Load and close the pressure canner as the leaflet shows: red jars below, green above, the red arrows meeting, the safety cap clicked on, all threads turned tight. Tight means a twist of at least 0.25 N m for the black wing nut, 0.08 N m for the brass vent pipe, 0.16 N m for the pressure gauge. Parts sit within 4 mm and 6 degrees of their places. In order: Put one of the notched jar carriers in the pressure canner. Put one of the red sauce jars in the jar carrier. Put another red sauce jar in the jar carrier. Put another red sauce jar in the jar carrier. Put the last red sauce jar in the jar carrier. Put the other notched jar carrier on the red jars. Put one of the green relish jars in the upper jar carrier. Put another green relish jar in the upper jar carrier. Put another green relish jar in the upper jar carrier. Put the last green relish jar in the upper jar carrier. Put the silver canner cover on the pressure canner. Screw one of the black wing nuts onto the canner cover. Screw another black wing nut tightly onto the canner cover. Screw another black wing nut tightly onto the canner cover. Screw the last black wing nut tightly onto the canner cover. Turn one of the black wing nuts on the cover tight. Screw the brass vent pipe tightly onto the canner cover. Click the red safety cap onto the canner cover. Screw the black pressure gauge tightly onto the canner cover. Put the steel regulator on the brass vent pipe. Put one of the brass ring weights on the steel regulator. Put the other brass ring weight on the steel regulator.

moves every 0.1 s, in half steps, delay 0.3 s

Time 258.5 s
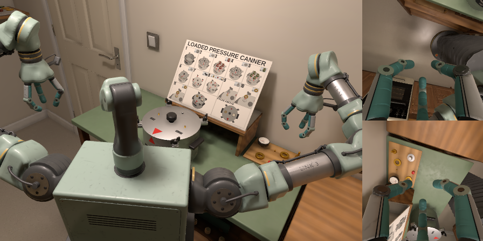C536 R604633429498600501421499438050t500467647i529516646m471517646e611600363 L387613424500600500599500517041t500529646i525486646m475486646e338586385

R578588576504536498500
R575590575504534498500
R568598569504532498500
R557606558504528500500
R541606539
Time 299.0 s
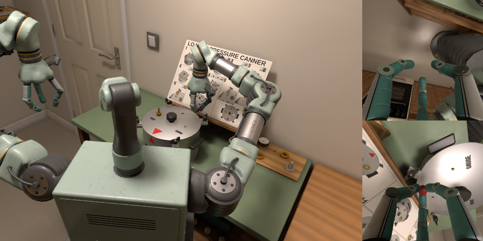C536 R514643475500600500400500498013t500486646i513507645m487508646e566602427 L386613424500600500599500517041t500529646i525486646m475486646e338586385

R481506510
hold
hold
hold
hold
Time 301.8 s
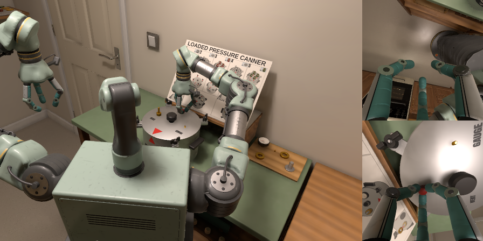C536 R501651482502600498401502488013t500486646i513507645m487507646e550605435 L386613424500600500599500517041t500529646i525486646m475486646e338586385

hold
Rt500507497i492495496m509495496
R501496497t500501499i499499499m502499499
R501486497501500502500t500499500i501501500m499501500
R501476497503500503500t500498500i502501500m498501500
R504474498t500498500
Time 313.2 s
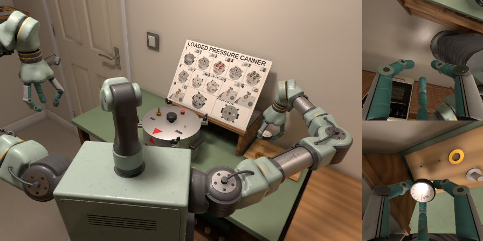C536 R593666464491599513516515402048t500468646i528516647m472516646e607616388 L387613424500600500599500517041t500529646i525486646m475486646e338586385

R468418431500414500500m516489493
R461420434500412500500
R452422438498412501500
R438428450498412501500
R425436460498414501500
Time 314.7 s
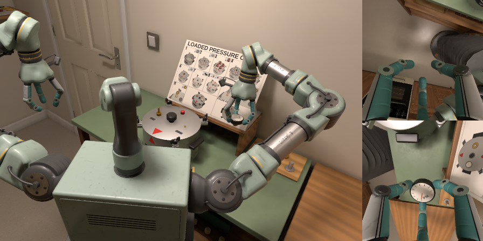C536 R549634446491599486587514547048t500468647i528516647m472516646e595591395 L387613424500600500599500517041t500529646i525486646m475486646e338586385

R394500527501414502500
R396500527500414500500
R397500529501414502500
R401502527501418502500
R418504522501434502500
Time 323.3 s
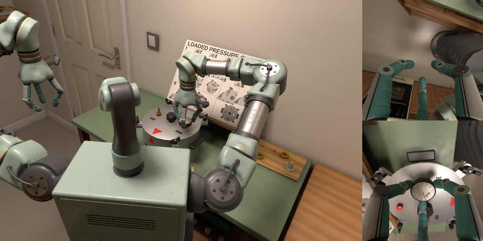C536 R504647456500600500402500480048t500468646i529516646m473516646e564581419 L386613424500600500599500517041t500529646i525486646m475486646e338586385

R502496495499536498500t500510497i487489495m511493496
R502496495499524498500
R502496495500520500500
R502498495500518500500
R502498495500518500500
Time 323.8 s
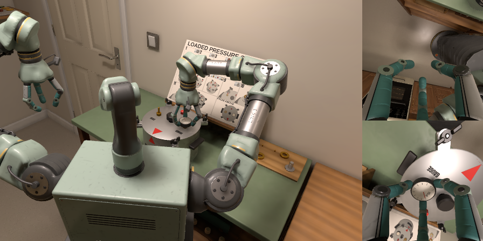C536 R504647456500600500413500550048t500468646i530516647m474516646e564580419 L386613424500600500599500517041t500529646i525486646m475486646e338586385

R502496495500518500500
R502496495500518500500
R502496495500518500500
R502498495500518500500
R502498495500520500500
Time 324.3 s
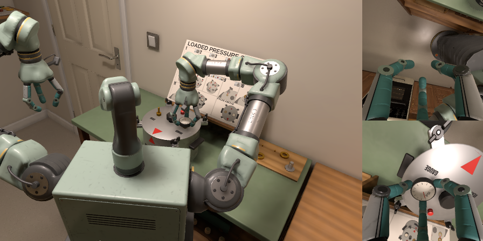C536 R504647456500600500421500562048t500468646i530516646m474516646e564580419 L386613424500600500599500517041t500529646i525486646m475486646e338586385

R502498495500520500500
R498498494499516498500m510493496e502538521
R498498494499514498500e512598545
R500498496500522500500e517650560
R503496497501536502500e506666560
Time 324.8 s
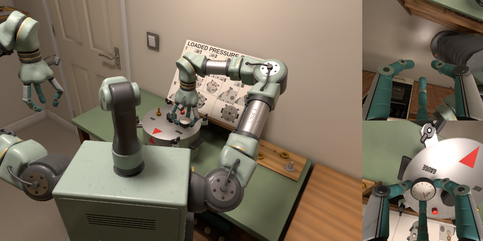C536 R504647456500600501431500572048t500468646i530516646m474516646e564581419 L386613424500600500599500517041t500529646i525486646m475486646e338586385

R503496497501548502500e492646549
R503498497499554503500
R503498497499554503500
R501498497498554501500
R500498496500542500500
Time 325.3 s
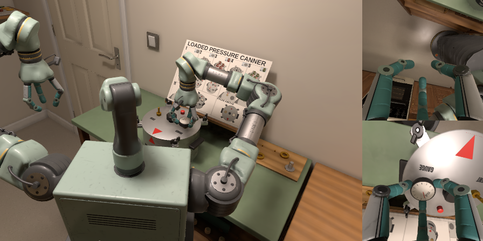C536 R504647456501600501446500584048t500468646i530515646m473515646e566606428 L387613424500600500599500517041t500529646i525486646m475486646e338586385

hold
hold
hold
hold
R501496497500494500500t500507498i491493497m506495498
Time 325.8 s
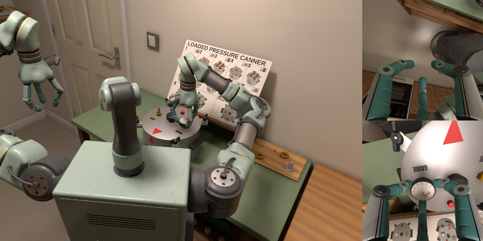C536 R504647456500600500477500597048t500468646i530515646m473515646e562619432 L386613424500600500599500517041t500529646i525486646m475486646e338586385

R501496497500482500500t500502500i498498500m502499500
R501494497500442500500t500499500i501500500m499501500e507476495
R503494497500398500500t500498500i502501500m499502500
R503494497500366500500t500497500i503501500m498502500
R503496497500354500500t500497500i503501500m498502500
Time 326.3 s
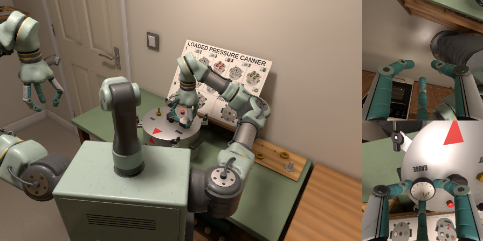C536 R504647456500600500472500596050t500467647i530516647m472515646e562619432 L386613424500600500599500517041t500529646i525486646m475486646e338586385

R501496497500350500500m498501500
R501496497500350500500t500498500i501501500m498501500
R501498497500350500500m498501500
R502498499500350500500i500501500m498501500
R504498498500348500500
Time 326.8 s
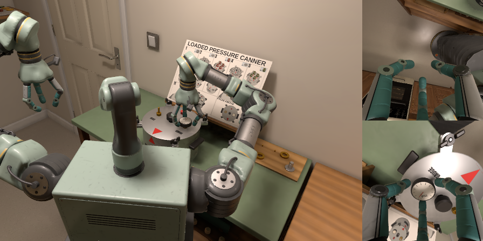C536 R504646456500600500405500531057t500463647i533518647m469518646e565612430 L386613424500600500599500517041t500529646i525486646m475486646e338586385

R504496498500348500500i500501500
R503496497500350500500
R501498497500350500500
R501498497500350500500e499480494
R501498497500348500500
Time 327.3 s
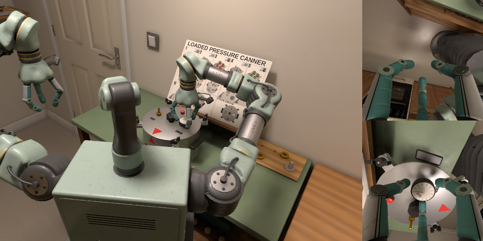C536 R504646456500600500429500429060t500462647i533519647m467519646e566604428 L386613424500600500599500517041t500529646i525486646m475486646e338586385

R501498497500348500500
R503496497500348500500
R503498497500350500500
R503496497500350500500
R501498497500350500500
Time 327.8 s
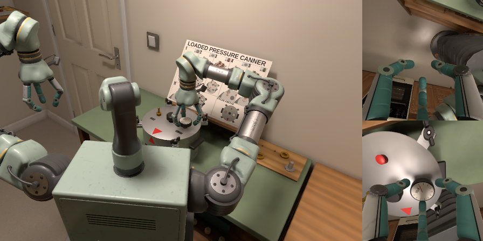C536 R504646456500600500531500405060t500462647i533519647m467519646e567598426 L386613424500600500599500517041t500529646i525486646m475486646e338586385

R501498497500348500500
R501498497500348500500
R502498499500348500500
R504498498500348500500
R504498498500350500500
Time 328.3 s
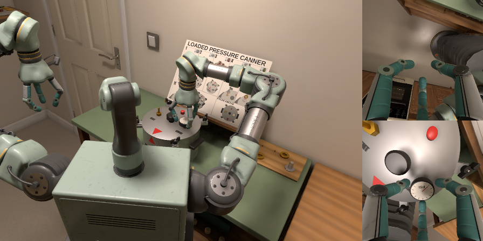C536 R504646456500600500599500485060t500462647i533519647m467519646e566593424 L386613424500600500599500517041t500529646i525486646m475486646e338586385

R501496497500350500500
R501498497500350500500e496494500
R501500497500348500500
R503502497500356500500
R503502497500398500500
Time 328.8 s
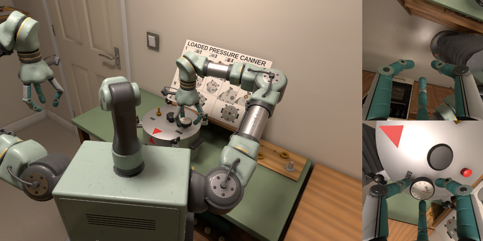C536 R504646456500600500558500581060t500462647i533519647m467519646e566589422 L386613424500600500599500517041t500529646i525486646m475486646e338586385

R503500497500444500500
hold
hold
hold
hold
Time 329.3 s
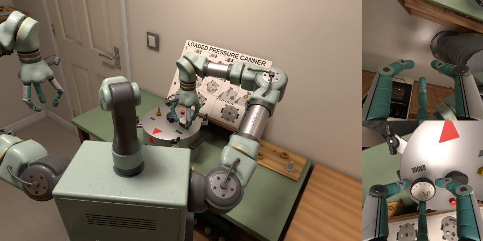C536 R504647456500600500484500599060t500462647i533519647m467519646e566588422 L386613424500600500599500517041t500529646i525486646m475486646e338586385

R501498497500506500500t500505500i495497500m504498501
R501498497500520500500
R501498497500560500500t500505500i495497500m504498500
R502498499500602500500t500501500i498499500m501499500
R504498498500634500500t500504499i493497498m506497498
R504498498500646500500t500509497i488494496m511494496
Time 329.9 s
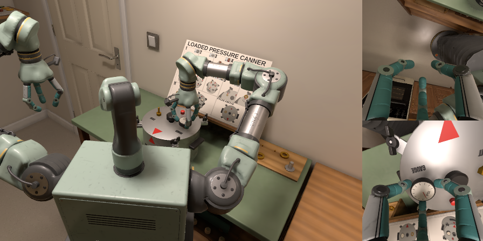C536 R504647456500600500489500599052t500466647i530517647m470517647e566588422 L386613424500600500599500517041t500529646i525486646m475486646e338586385

R504498498500650500500t500511496i485493494m513492495
R504498498502652499500
R503498497502652499500i486494495
R503496497502652499500m512494496
R504496498503652501500e502526510
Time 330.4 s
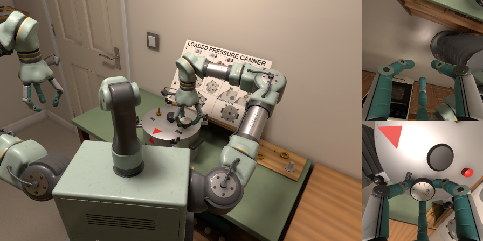C536 R504647456500600500576500565048t500467646i529515646m472515646e566590423 L386613424500600500599500517041t500529646i525486646m475486646e338586385

R504496498501652502500
R504496498501652502500
R504496498500652500500
R504498498502652499500
R504498498502652499500
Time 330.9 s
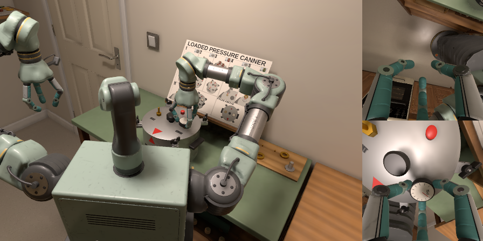C536 R504647456500600500592500462048t500467646i528515646m472515646e567594424 L386613424500600500599500517041t500529646i525486646m475486646e338586385

R504498498502650499500i488493496
R504496498500652500500
R504496498500652500500
R504498498500652500500e495534513
R504498498500652500500
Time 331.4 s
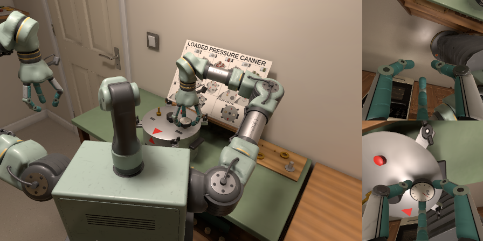C536 R504647456500600500507500400048t500468646i528516646m471515646e567599426 L386613424500600500599500517041t500529646i525486646m475486646e338586385

R503498497500652500500i488491495m513492495
R503498497500652500500
R503498497500650500500
R503496497500650500500
R503498497499650498500
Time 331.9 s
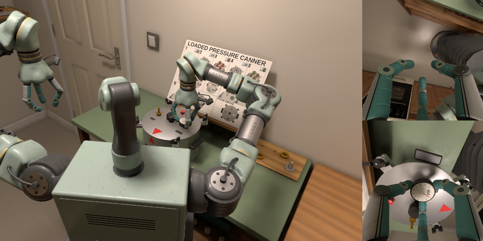C536 R504647456500600500414500449048t500469646i528516646m472516646e566605428 L386613424500600500599500517041t500529646i525486646m475486646e338586385

R503498497499652498500
R503498497500650500500
R503496497500636500500
R503496497500622500500e487534510
R503496497500602500500
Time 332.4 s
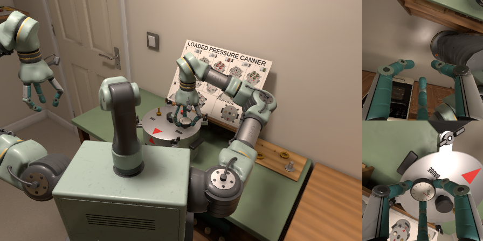C536 R504647456500600500416500554048t500468646i529515646m473516646e565611430 L386613424500600500599500517041t500529646i525486646m475486646e338586385

R501498497500568500500i485493495m511492496
R501496497500536500500
hold
hold
hold
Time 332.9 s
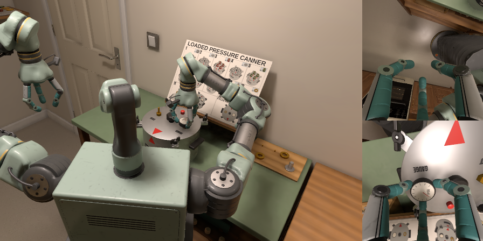C536 R504647456500600500476500597048t500468646i529515646m473516646e563619432 L386613424500600500599500517041t500529646i525486646m475486646e338586385

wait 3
R504496498
hold
hold
R504494498500494500500t500507499i490495497m508494498
R504494498500482500500t500502499i497498499m502498499
R504492498500440500500t500499500i501500500m499501500e508472494
R503492497500398500500t500498500i502501500m498502500e511460491
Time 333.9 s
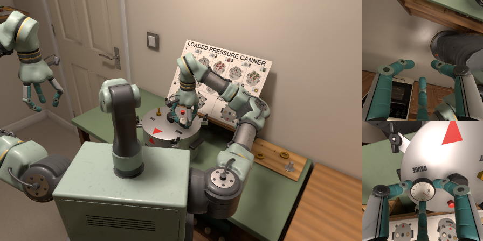C536 R504647456500600500478500598048t500468646i529515646m473516646e562620432 L386613424500600500599500517041t500529646i525486646m475486646e338586384

R503492497500366500500t500497500i503501500m497502500
R501498497500354500500i502501500m497502500
R501498497500350500500
R501496497500350500500t500499500i501501500m498501500
R501498497500350500500t500499500i501502500
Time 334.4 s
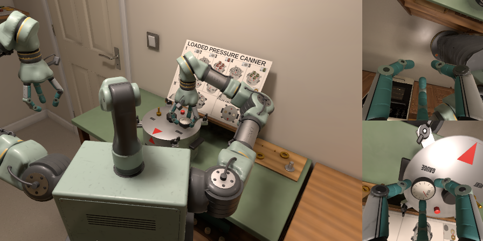C536 R504647456501600500427500569055t500464646i532517647m470517646e564614431 L386613424500600500599500517041t500529646i525486646m475486646e338586385

R501498497500350500500t500498500
R503498497498348501500i500501500
R503496497498348501500e503474492
R503498497500348500500
R501498497500350500500
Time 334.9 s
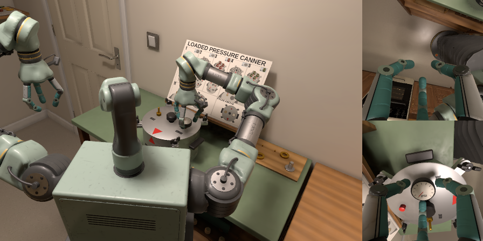C536 R504647456501600500406501467060t500462646i533519647m468519646e566606429 L386613424500600500599500517041t500529646i525486646m475486646e338586385

R501498497500350500500m499501501
R502496499500350500500
R502496499500348500500
R504498498500348500500
R503498497500348500500
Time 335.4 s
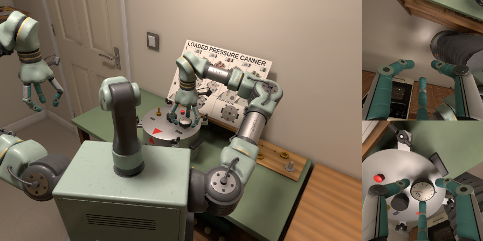C536 R504647456501600500488500401061t500462646i533519647m467519647e566600427 L386613424500600500599500517041t500529646i525486646m475486646e338586385

R503498497498350501500
R501498497500350500500e498488496
R501498497500350500500
R501498497500348500500
R503496497500348500500
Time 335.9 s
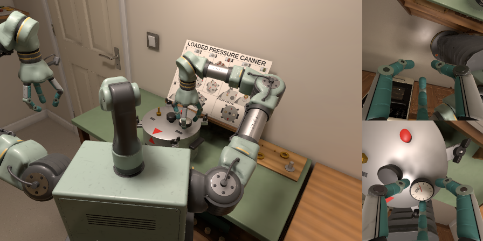C536 R504646456501600500583500444061t500462646i533519647m466520647e566595425 L386613424500600500599500517041t500529646i525486646m475486646e338586385

R503496497498348501500
R503498497498350501500
R501498497500350500500
R502498499500350500500
R501500497500348500500
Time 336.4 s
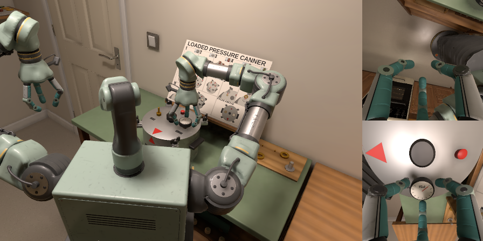C536 R504646456500600500587500549061t500462646i533519647m466520647e566591423 L386613424500600500599500517041t500529646i525486646m475486646e338586385

R502502499500356500500
R503502497500398500500
R503500497500444500500
hold
hold
